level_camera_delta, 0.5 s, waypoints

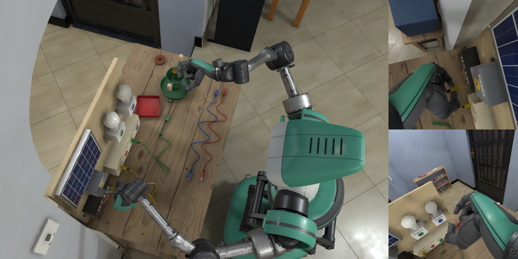R -10 993 659, -73 59 -34, -42 0 91, 13, tips 17 27 106, 17 66 107, 6 43 74, -10 40 65, -22 39 60. L -233 1226 339, -31 66 68, 16 -67 72, 2, tips 17 -34 106, 18 -57 108, 6 -45 64, -10 -42 57, -22 -41 52. Base. Camera 1423, 4 90 43, 100 -4 0

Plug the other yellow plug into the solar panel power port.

R500500500500500500501t500499500i500500500m499500500r500500499l500500500 L476499508500500502498t500497499i500504498m500500500r500500500l501500500 B500500500
